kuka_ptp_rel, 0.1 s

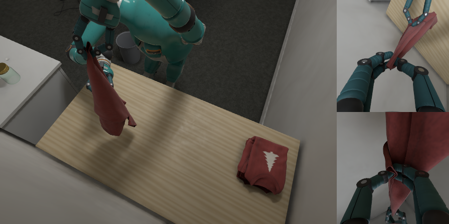R joints 93 38 -39 117 2 -59 -46, 617 64 330, 84 52 14, -48 84 -25, 0, tips 0 -6 142, 12 7 145, -12 8 145. L joints 165 42 -65 32 -91 104 160, 607 110 558, 57 -22 -79, -46 71 -53, 0, tips 0 6 143, 12 -7 145, -12 -6 145. Torso joints 336. Base. Camera 847 457 950, -40 -19 -90, -44 90 1

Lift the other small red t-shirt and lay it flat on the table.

R: GRIP(0.2)
